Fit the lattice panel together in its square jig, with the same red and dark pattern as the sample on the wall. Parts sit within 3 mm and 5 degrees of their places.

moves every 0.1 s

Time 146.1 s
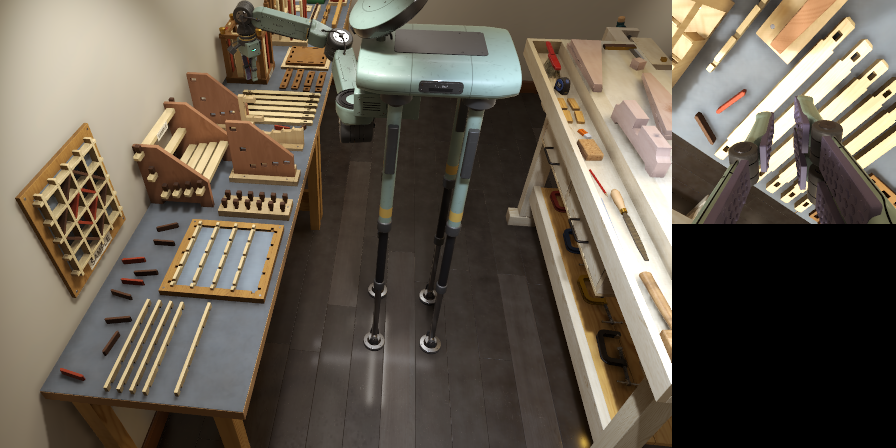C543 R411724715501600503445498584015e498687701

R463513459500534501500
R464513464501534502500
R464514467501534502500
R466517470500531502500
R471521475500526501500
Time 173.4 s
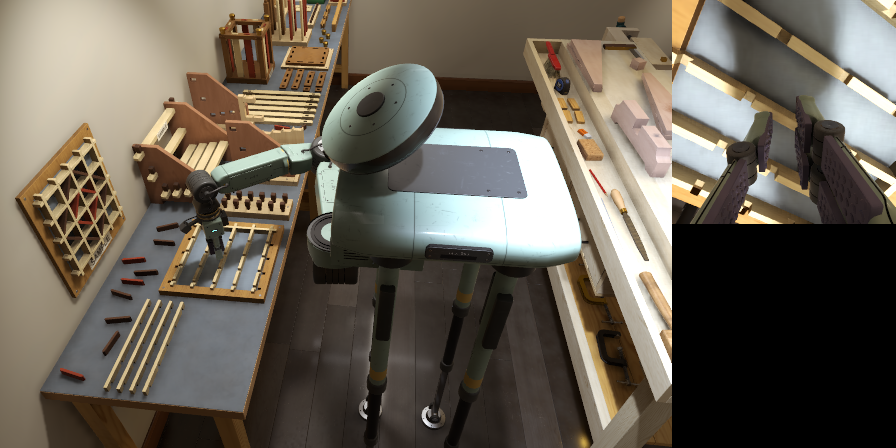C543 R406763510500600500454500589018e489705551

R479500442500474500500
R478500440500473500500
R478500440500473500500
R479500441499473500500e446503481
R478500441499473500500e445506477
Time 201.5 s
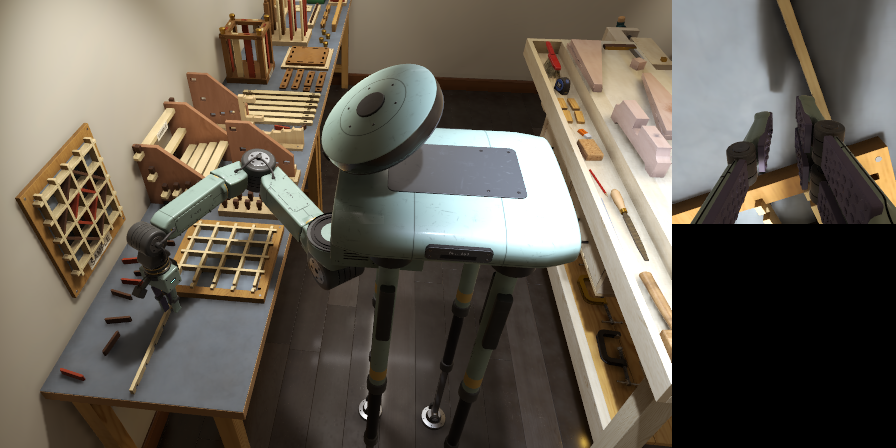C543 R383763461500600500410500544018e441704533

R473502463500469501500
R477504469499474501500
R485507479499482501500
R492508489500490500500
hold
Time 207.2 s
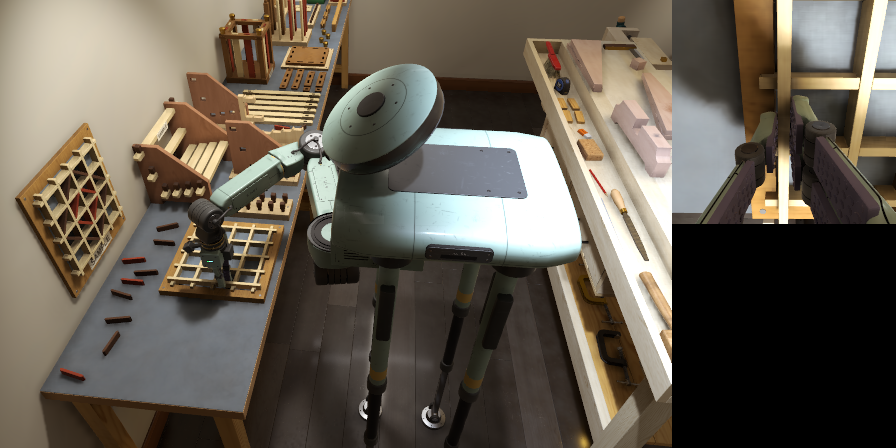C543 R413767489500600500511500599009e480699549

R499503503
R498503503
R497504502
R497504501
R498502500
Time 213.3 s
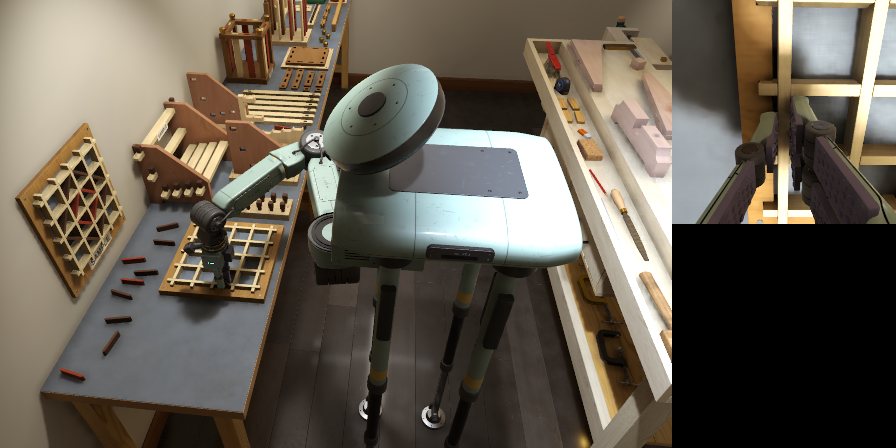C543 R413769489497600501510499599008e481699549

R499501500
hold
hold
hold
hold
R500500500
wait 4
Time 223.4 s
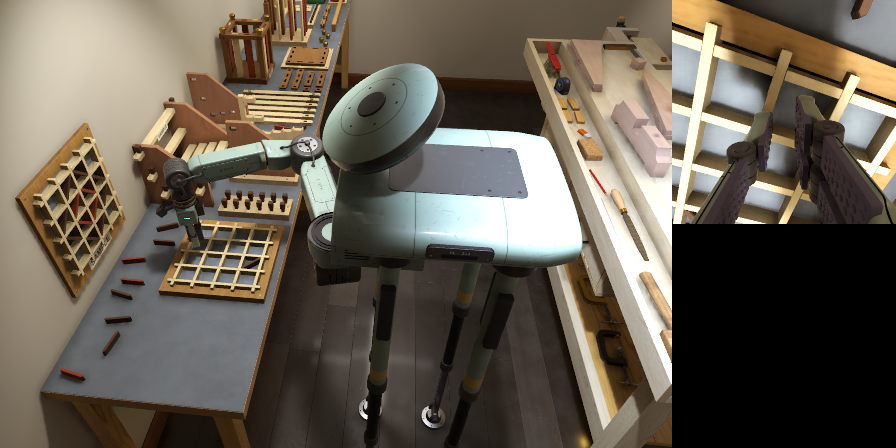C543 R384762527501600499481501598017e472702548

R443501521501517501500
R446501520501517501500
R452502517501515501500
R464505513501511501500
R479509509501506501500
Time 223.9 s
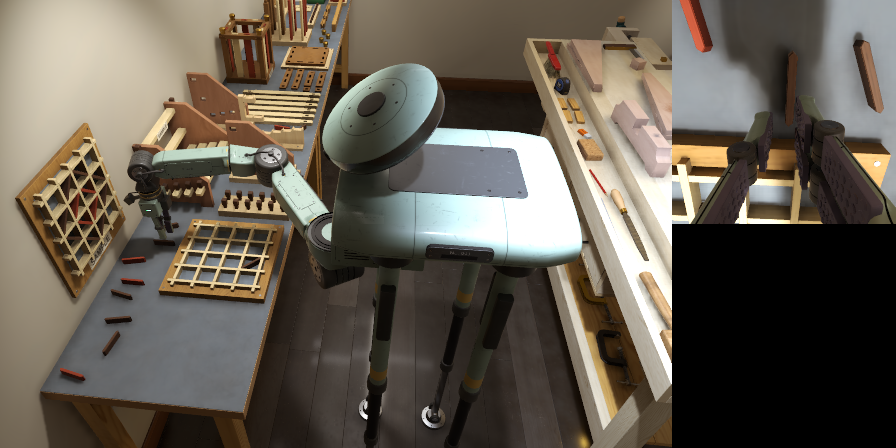C543 R359763536501600499508501600017e449705539

R491508505501503501500
R497504502
hold
hold
R500509500
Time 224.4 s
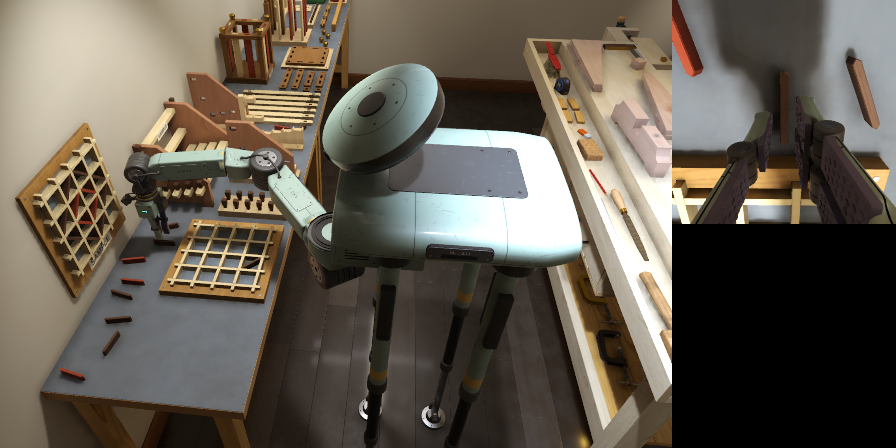C543 R357766537500600500511500599017e447706538

R500517500
R500519500
R500514500
R500508500
hold
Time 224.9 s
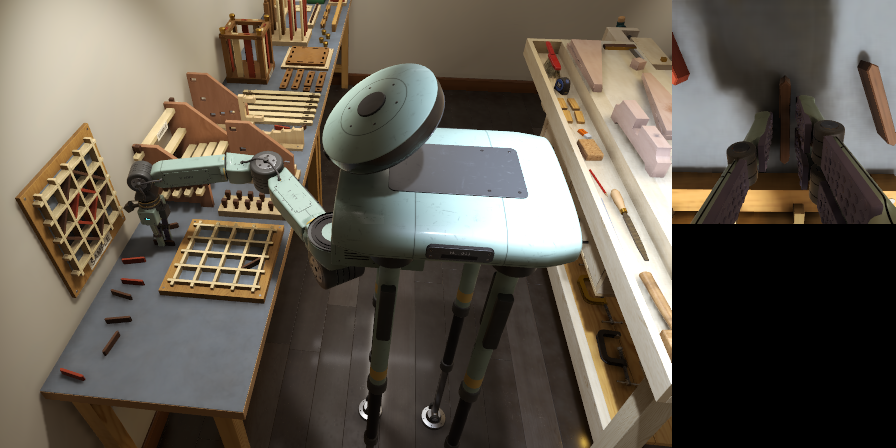C543 R357773537500600500511500599017e447709538

hold
hold
R500499500500500500483
hold
hold
hold
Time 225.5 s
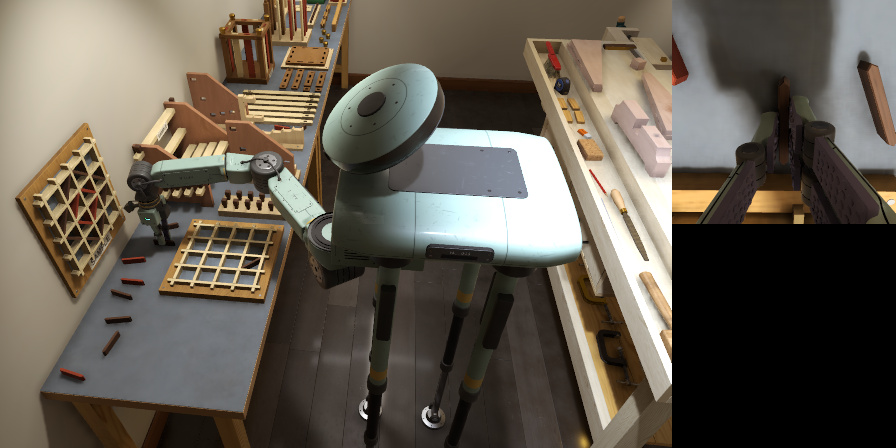C543 R357773537500600500511500599008e447709538

hold
hold
R500492500
R501477500
R513469498500504500500
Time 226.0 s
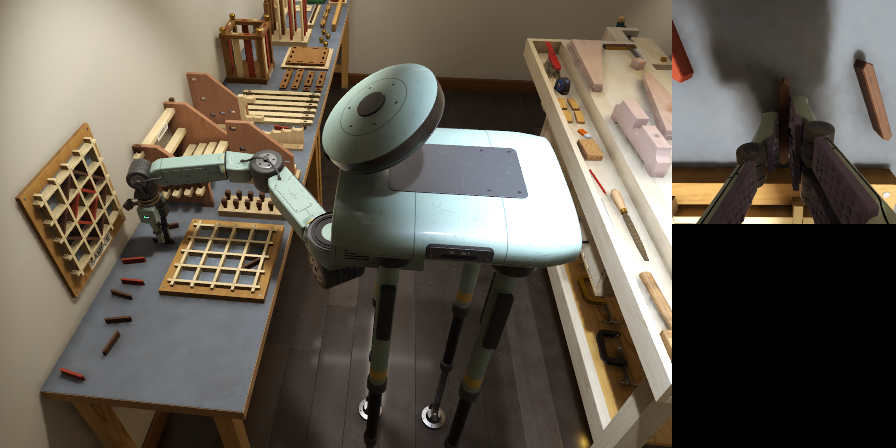C543 R357771537500600500511500599007e448707538

R534472495500510500500
R552484492499515500500
R560493491499518500500e555491522
R563499489499519499500
R563500489499519499500
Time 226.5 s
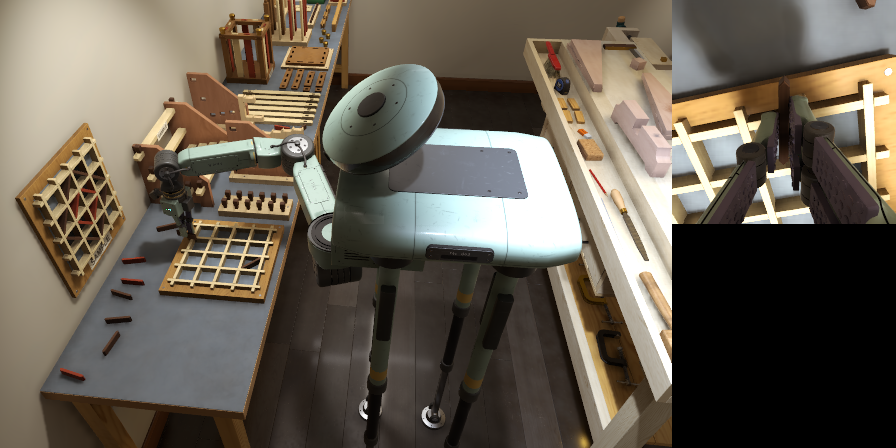C543 R381761533499600501535500594007e471700547

R563500490499519498500
R565501490499519498500
R563501489499519499500
R562500489499519499500
R561501490499518499500
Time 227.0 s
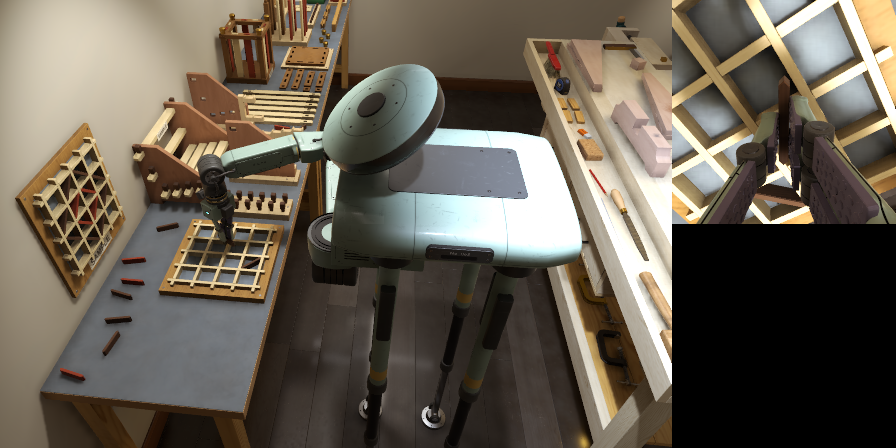C543 R413761528499600501564500577007e501695549

R556502491499517499500
R544504493499513499500
R527507495499508499500
R513508497499505499500
R504505499e504505501
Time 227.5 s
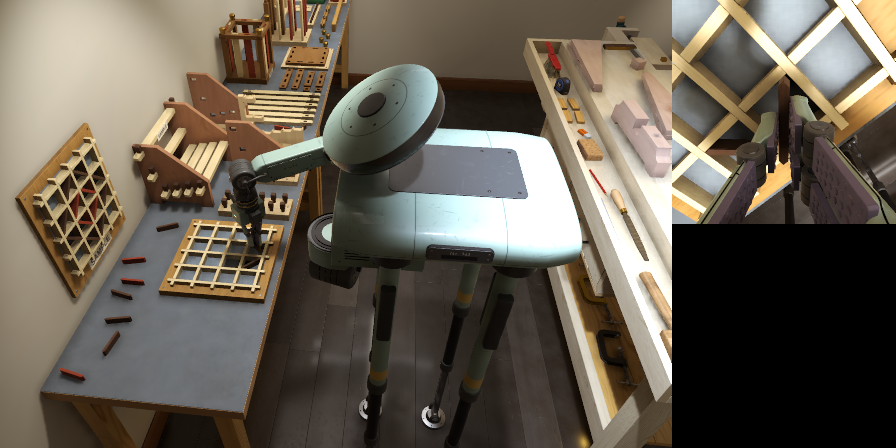C543 R432763524500600500577500563007e520693545

R501501500
hold
hold
R500501500
R500504500500500501500
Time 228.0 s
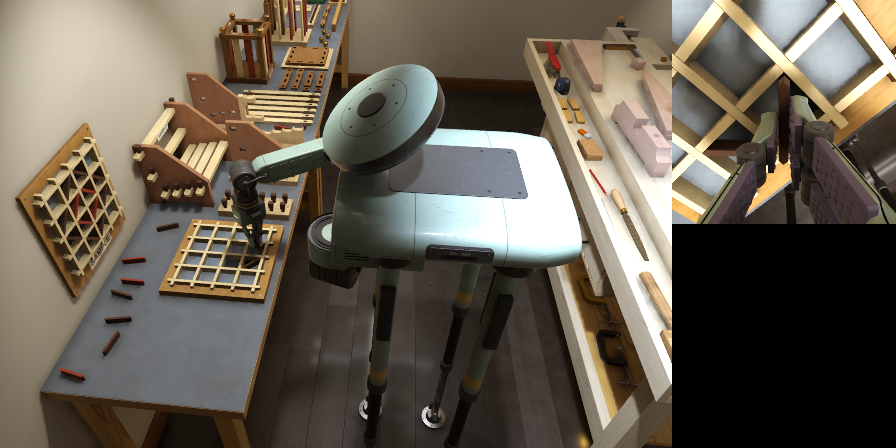C543 R432763524501600500578500562007e520694545

R500506500
R500506500499500501500
R500506500
R500506500
R500506500
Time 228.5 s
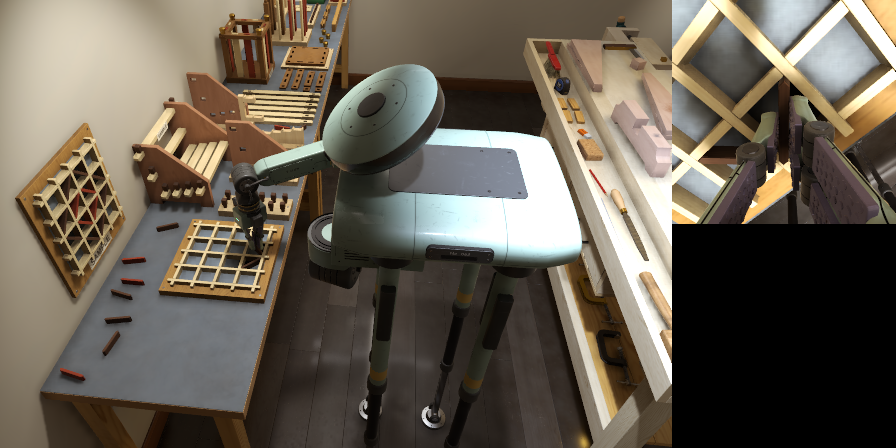C543 R432767524499600499578501562007e521696546

R500506500
R500504500
hold
hold
R500500500500500500510
hold
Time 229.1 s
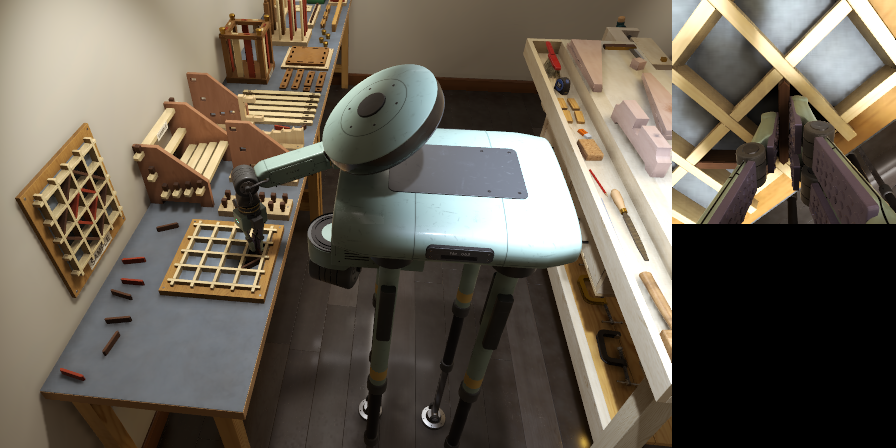C543 R432768524499600499578501562008e520697546

hold
hold
R501500501
R495493503500497500500
R486484507501493500500
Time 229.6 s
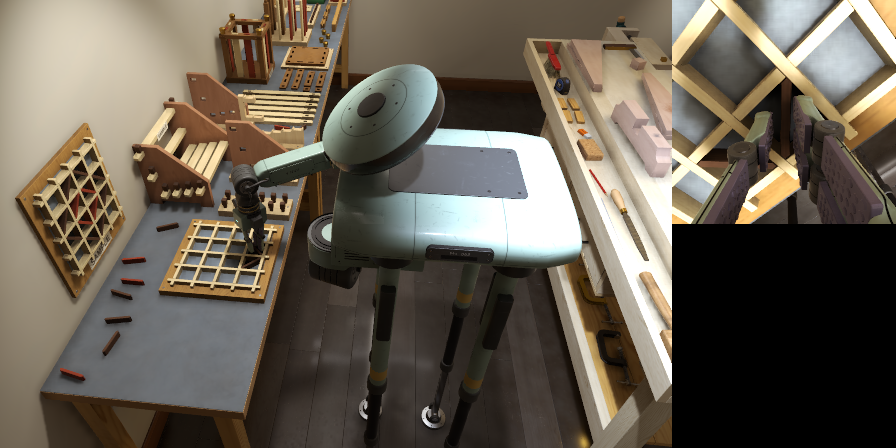C543 R432768524499600498578502563017e520697546

R468483513501485500500
R452491519500478500500
R442498523500474500500
R440501523501473500500
R439500523501472501500
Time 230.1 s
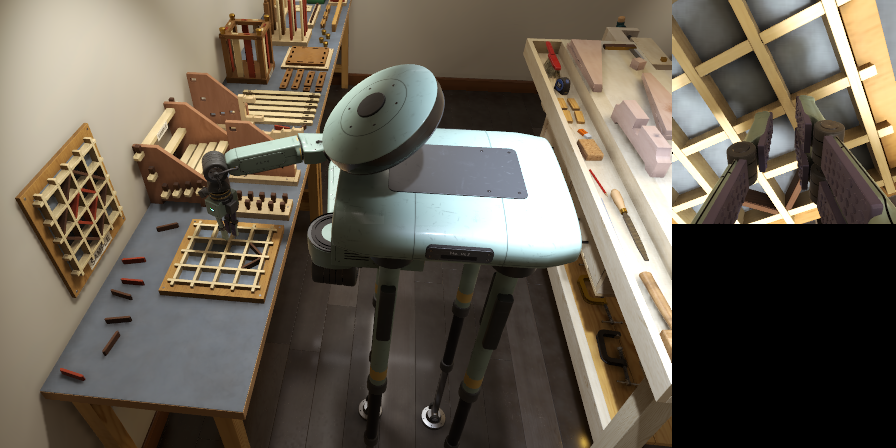C543 R411762533500600499553501585017e497699550

R440500524501473501500
R439500524501473501500
R438500524501472501500
R441501524501473501500
R441500524501473501500
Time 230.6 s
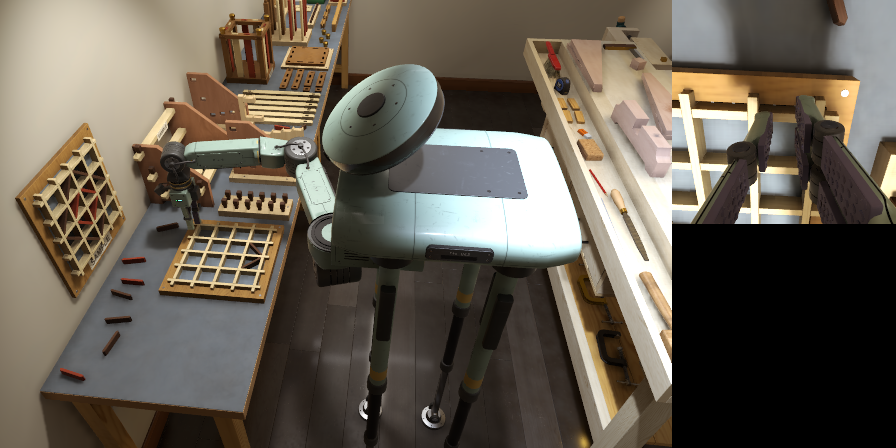C543 R377762546500600498502502600017e468704547

R444501522502475501500
R448503520502477501500
R462506515501483501500
R478508510501490501500
R490507505501495501500
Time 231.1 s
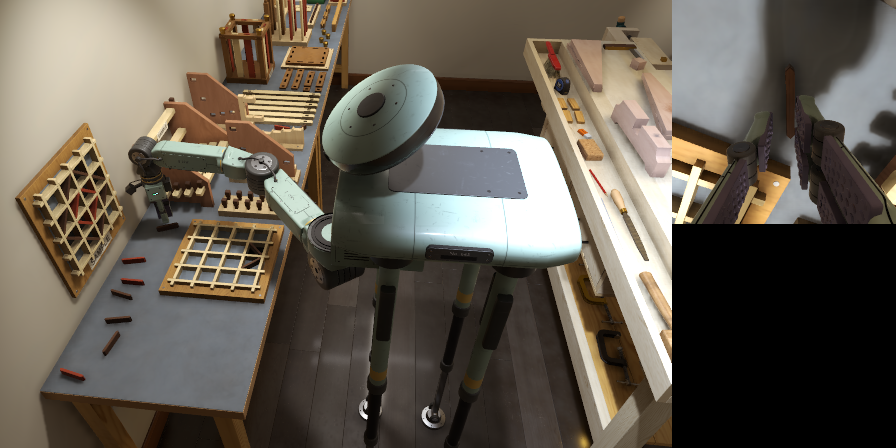C543 R356764555501600499469501595017e443709535

R497503502
hold
hold
R500509501
R501517501
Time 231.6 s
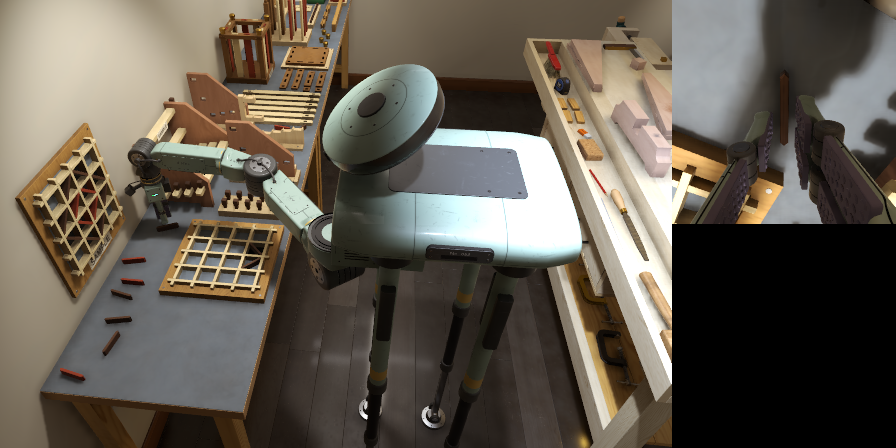C543 R355766555500600500467500595017e443710535

R501520501
R501515500
R500508500
hold
hold
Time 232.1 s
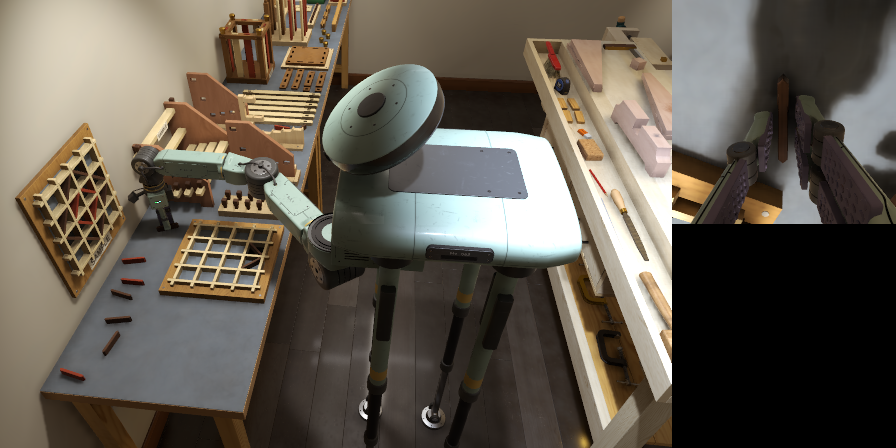C543 R355773556500600500467500595017e444713536

hold
R500500500500500500483
hold
hold
hold
hold
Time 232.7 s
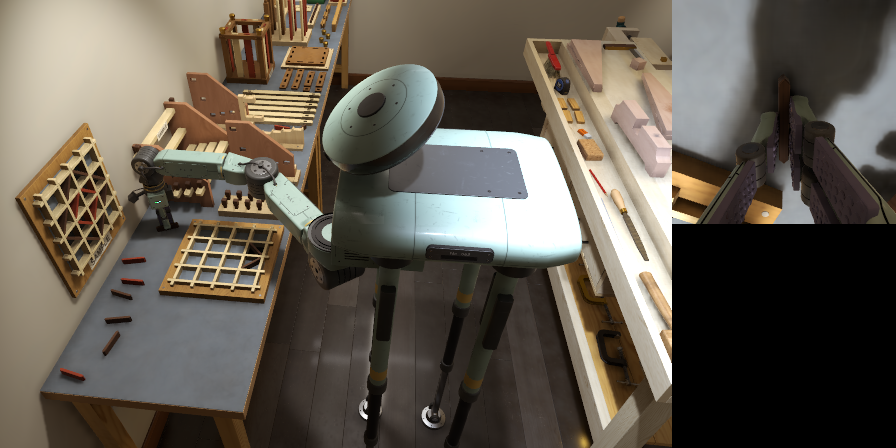C543 R355773556500600500467500595008e444713536

hold
R500491499
R501474499
R512467490501496500500
R531473476500490500500
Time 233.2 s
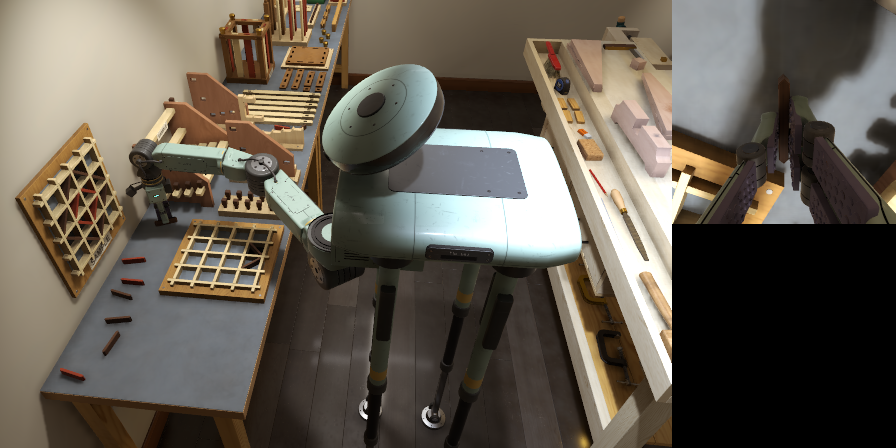C543 R357764554500600500466500594007e446709537

R546485465500486500500
R552493460499485499500
R552499459499485499500
R549502461498486499500
R538504470498489499500
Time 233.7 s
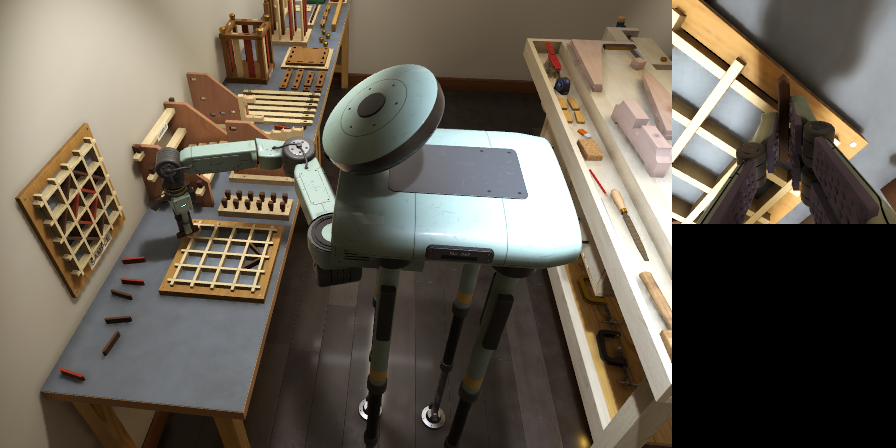C543 R381761535499600501443499582007e471703548

R525508480499492499500
R513508490
R505505496
R501501499499500499500
hold
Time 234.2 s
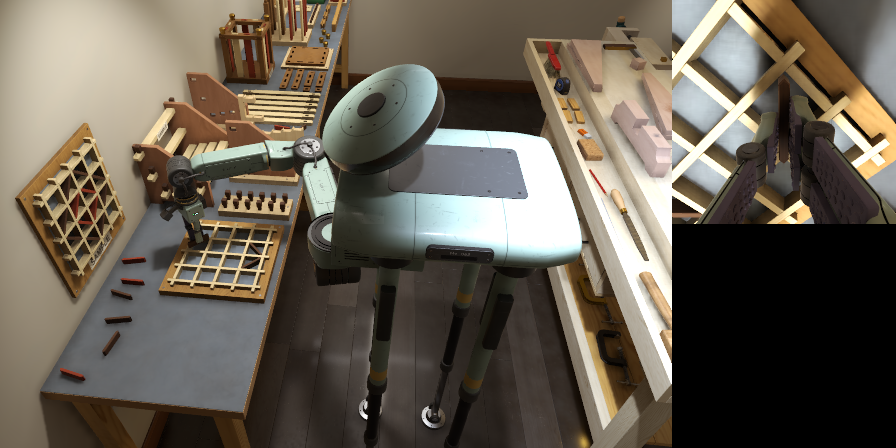C543 R388763529500600500438500578007e476704549

hold
R500502500501500501500
R500504500502500502500
R500506500503500502500e504504502
R501506500503500502500
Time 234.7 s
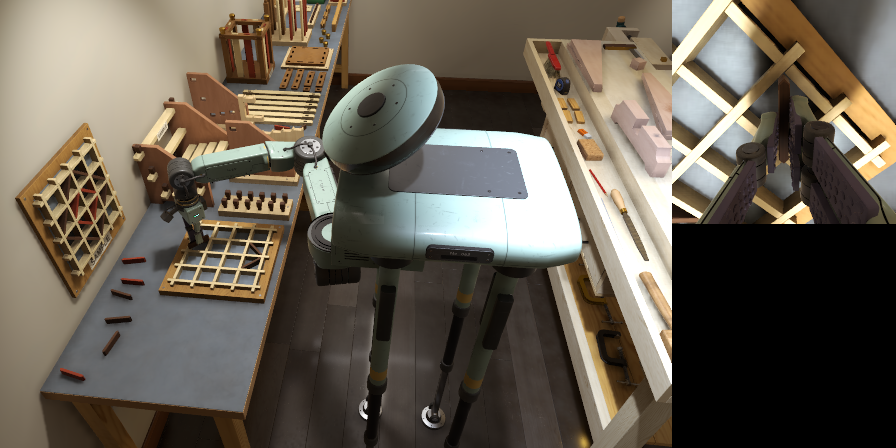C543 R388764529498600502438497578007e477705550

R500506500
R500506500
R500506500
R500506500
R500505500
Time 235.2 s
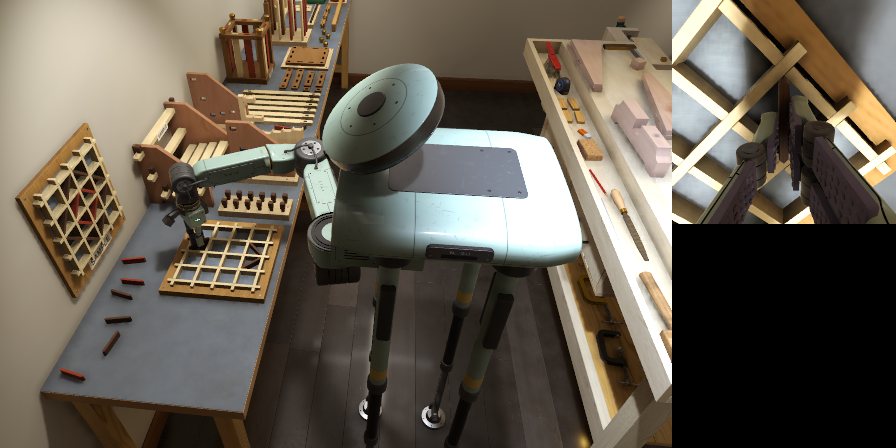C543 R388767529497600504438495578007e477706550

R500503500
hold
hold
R500500500500500500510
hold
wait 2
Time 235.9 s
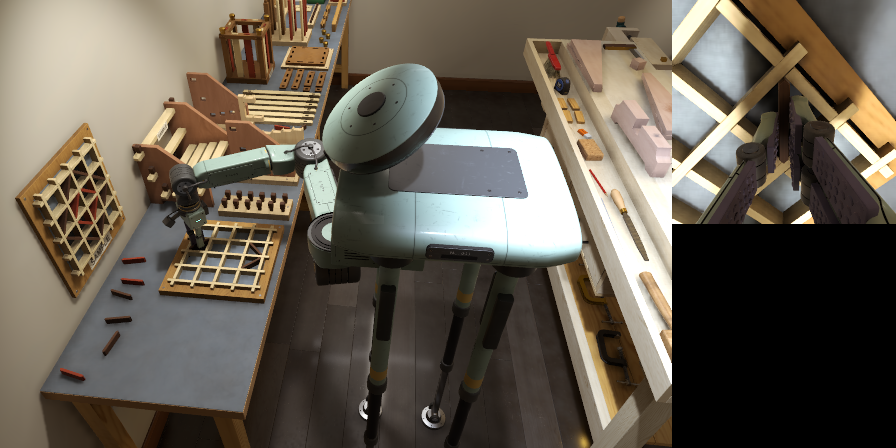C543 R388768529497600504438495578009e477707550

hold
hold
R499500500
R496491494
R491483485
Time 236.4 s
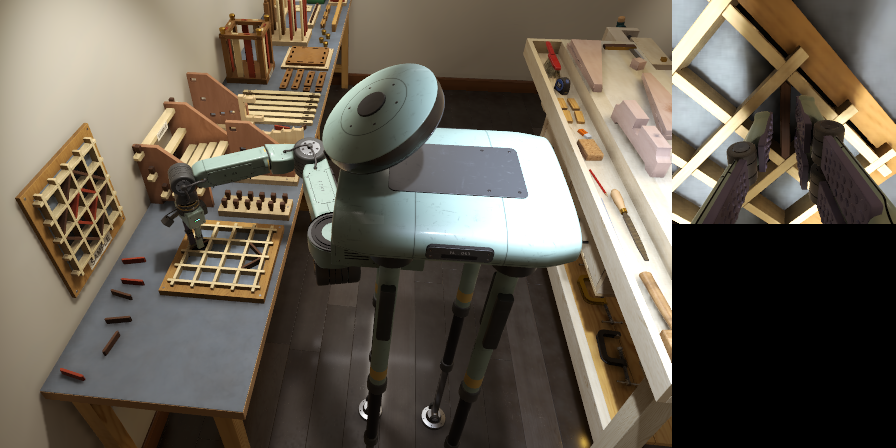C543 R387766528497600503438496578017e477706550

R481484469500501500500
R472492456500502500500
R466498448500503500500
R466500447500505500500
R467500447499507500500
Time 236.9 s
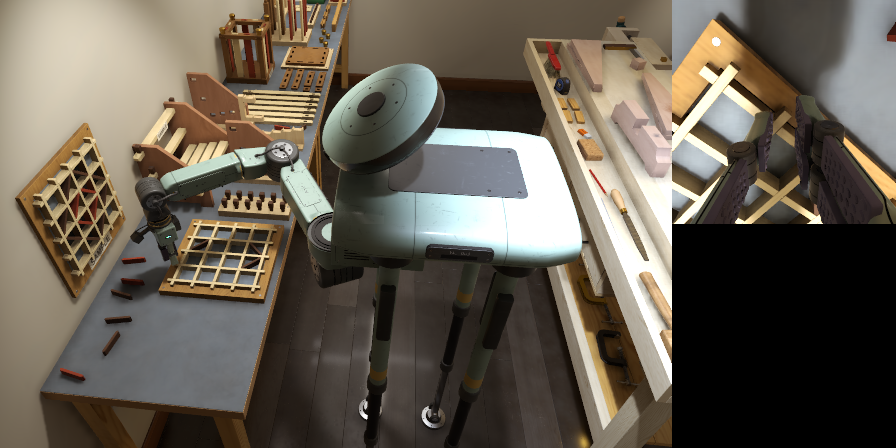C543 R372763504498600504442496582017e457702542

R466500447499509500500
R466500448499511501500
R467500448499514501500
R467500448498518500500
R467500448498521500500
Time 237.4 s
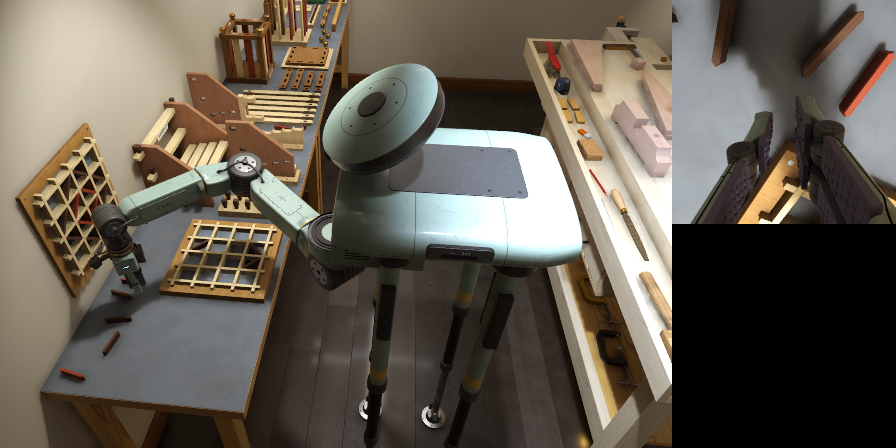C543 R355763477500600502465498593017e434702526

R470501453498521500500
R473502458498519500500
R481506472499514500500
R489509484500508500500
R496507494500503501500
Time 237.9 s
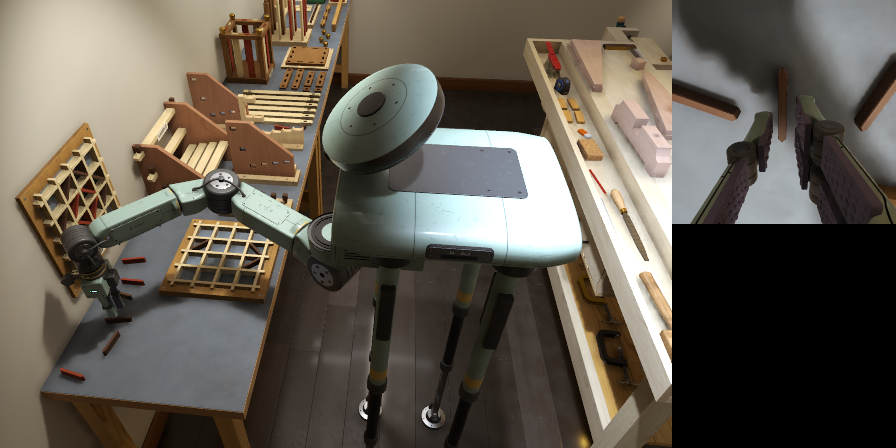C543 R344765461501600501489500599017e421704510

hold
hold
hold
R500508501
R500517501
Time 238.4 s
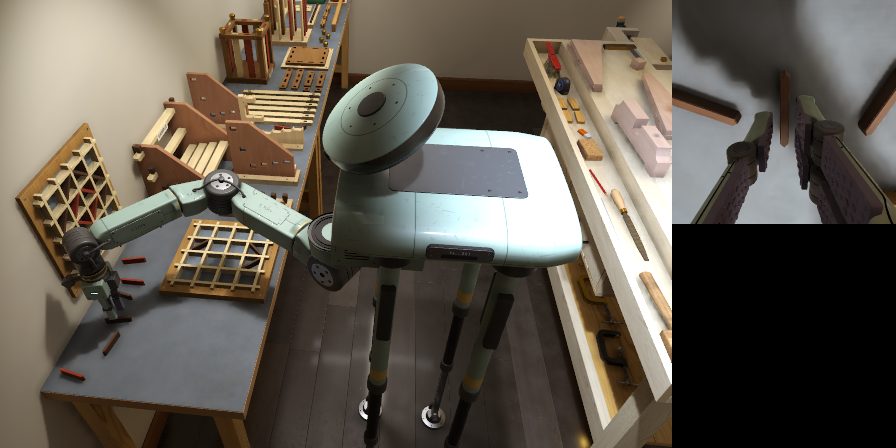C543 R344767461500600500489500599017e421704510

R500520501
R500515501
R501508500
hold
hold
hold
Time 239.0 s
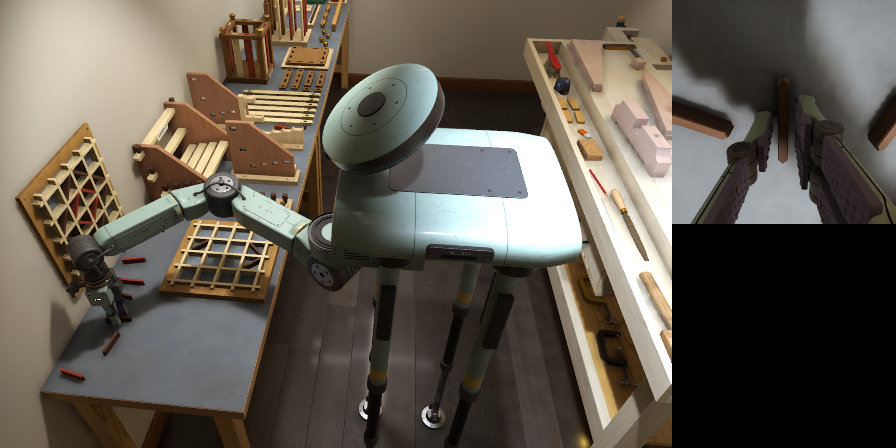C543 R345773462500600500489500599017e420707511

R500500500500500500483
hold
hold
hold
hold
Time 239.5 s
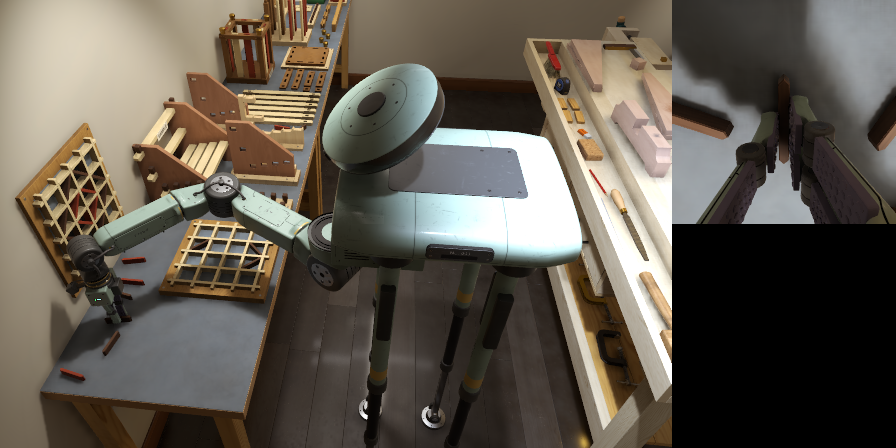C543 R345773462500600500489500599007e420707511

hold
R500491500
R501475501500501500500
R511468508500506500500
R530472520500516500500
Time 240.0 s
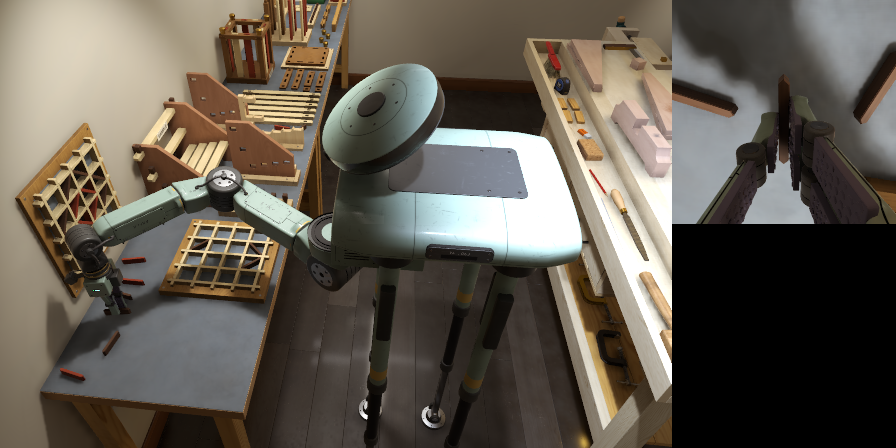C543 R346765463499600500492500600007e422703512

R545484531500524500500e537487542
R553492536499528499500e544489545
R554499536499529498500e548490542
R555501536500529498500e551489538
R555501536500528499500
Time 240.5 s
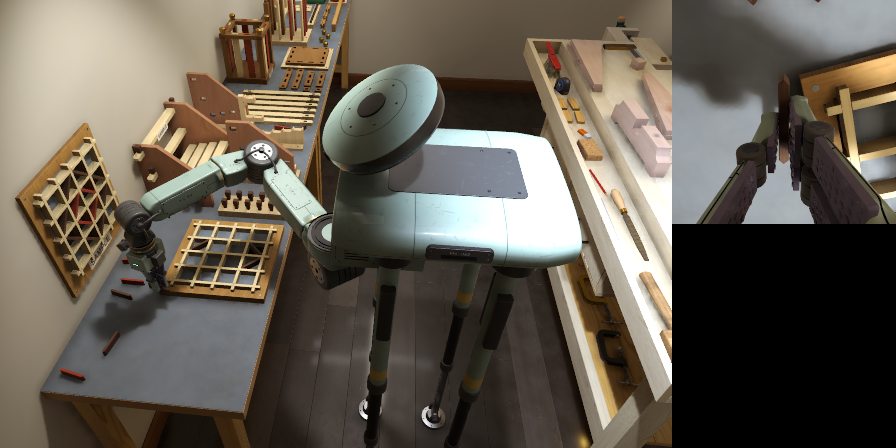C543 R374761481499600500542500591007e445697533

R555500537500529499500
R552501535500528499500
R548502532500526499500
R537504524500520499500
R525507516500513499500
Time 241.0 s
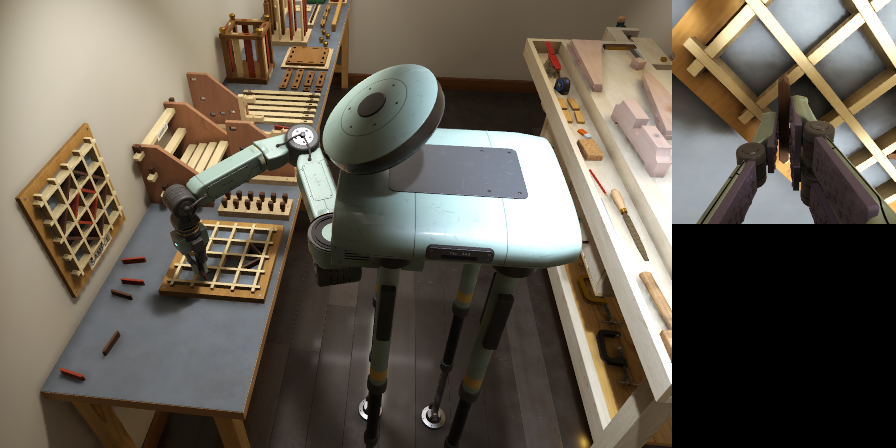C543 R396761496499600501574500567007e472692545

R512508508500507499500
R504505504
R501501501
hold
hold
R500501500499500501500
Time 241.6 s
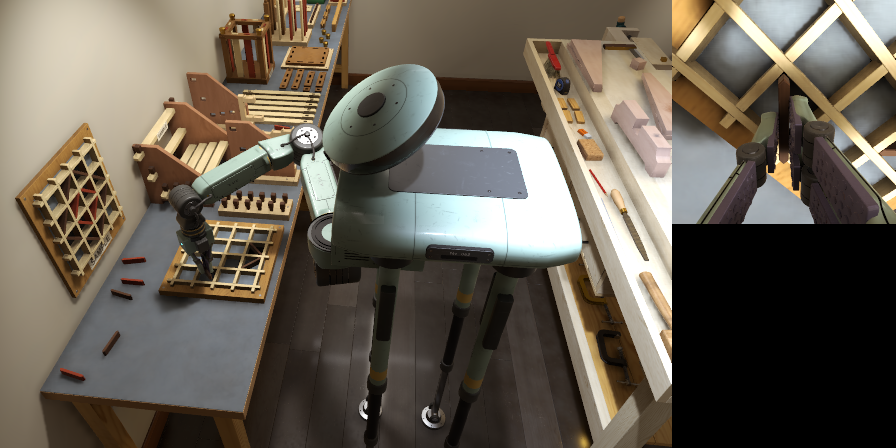C543 R399763498500600501578500562007e475692546

R500504500498500502500
R501505501498500503500
R501506501498500502500
R500506500499500501500
R500506500
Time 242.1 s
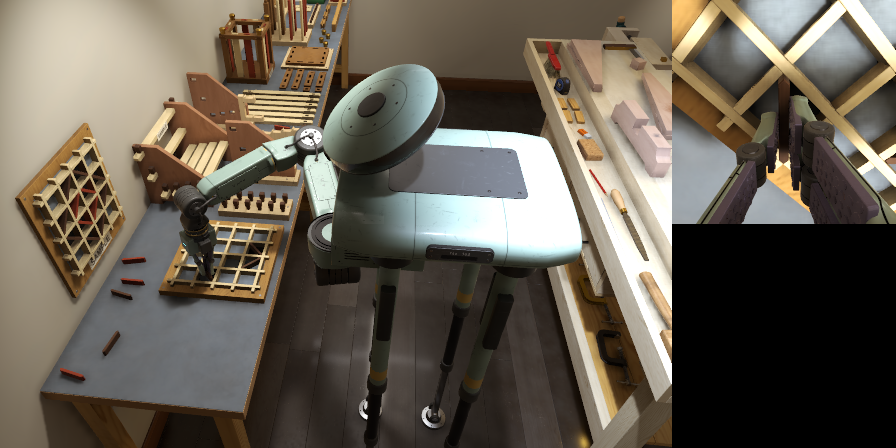C543 R400766498497600498578504562007e478694547

R500506500
R500506500
R500505500
hold
hold
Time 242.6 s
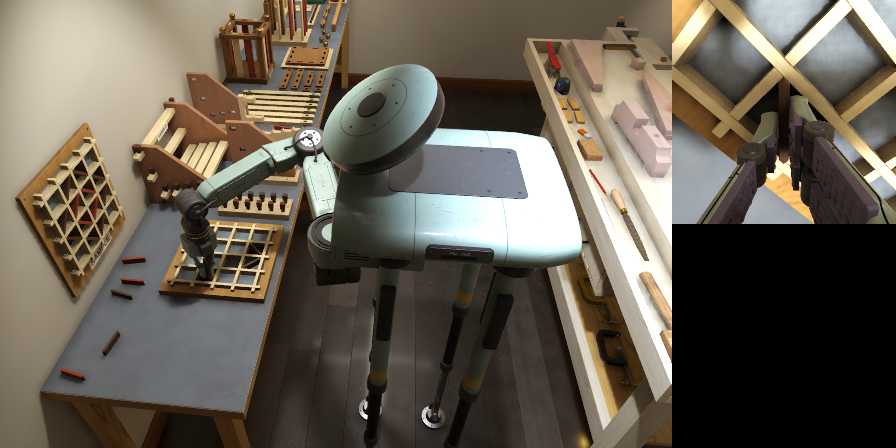C543 R400768498497600498578504562007e478695547

R500500500
R500500500500500500510
hold
hold
hold
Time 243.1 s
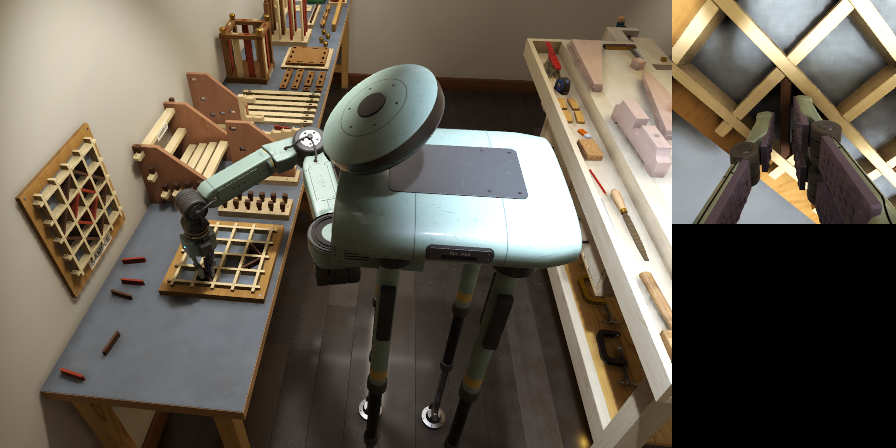C543 R399768498497600498578504562016e477695547

R500500500500499500500
R497492496500495500500
R492484491501489500500
R483485483501480500500
R476492476501472500500
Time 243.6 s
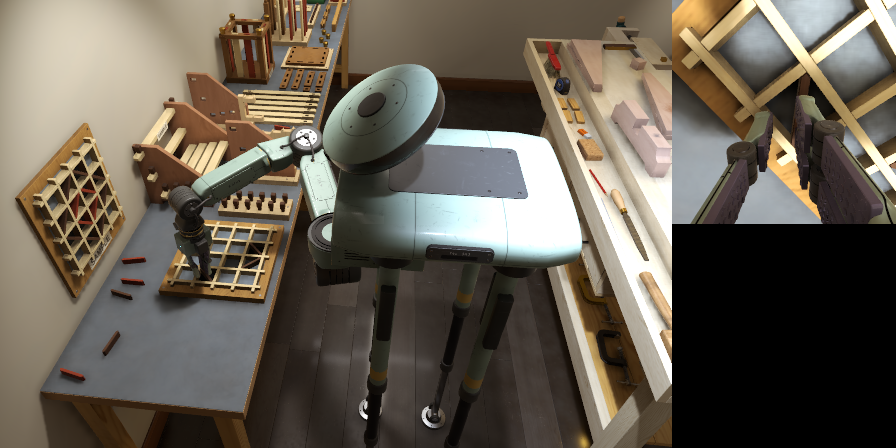C543 R397764495497600498571504570017e473694546

R473498472501468500500
R473500471501468500500
R473500471501468500500
R472500470501467501500
R472500471501466501500
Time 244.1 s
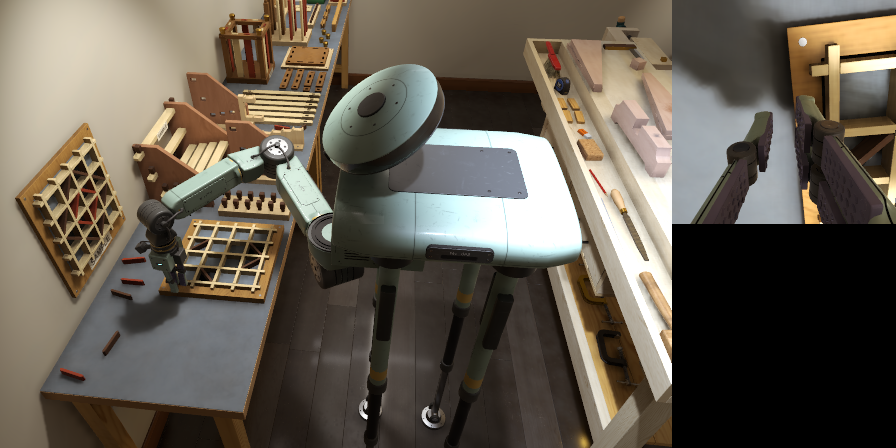C543 R383762481499600498522502597017e452697538

R472500472501467501500
R472500472501467501500
R472500471501467500500
R473500472501468500500
R472500471501467500500
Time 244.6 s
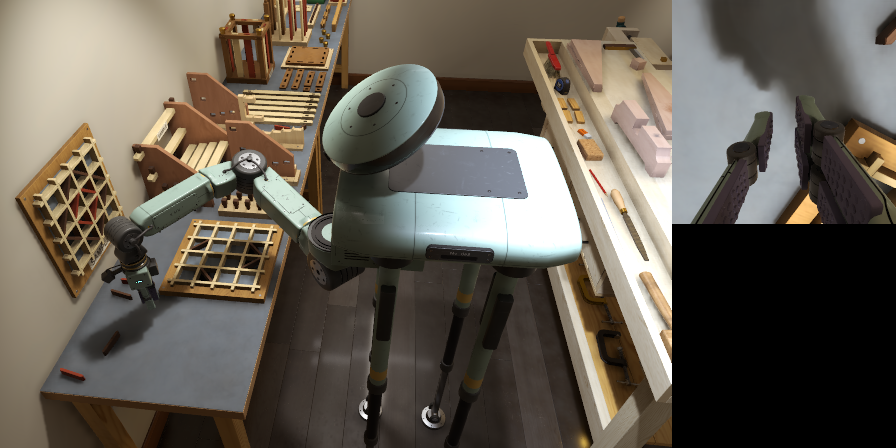C543 R369762466499600499464501593017e435701526

R473500471500467501500
R472500470500466501500
R473500471500467501500
R473500472501468500500
R475501474501470500500
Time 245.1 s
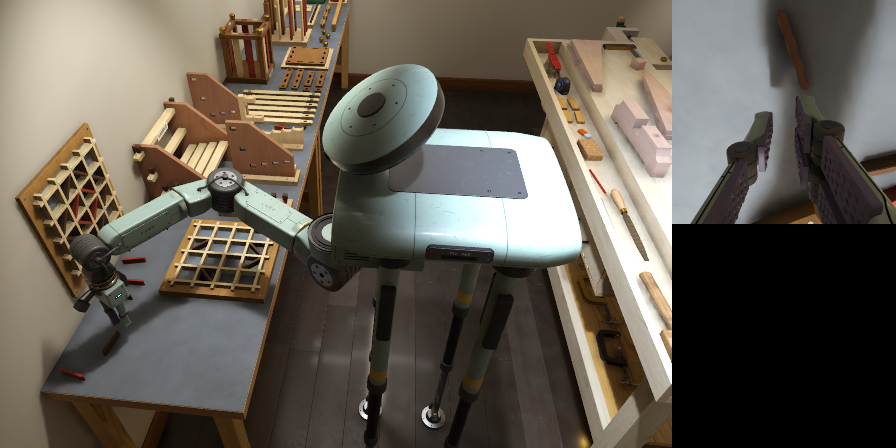C543 R355763451500600499418500558017e421705511

R478503477500473500500
R485506485500481501500
R491508491500489501500
R496506496
hold
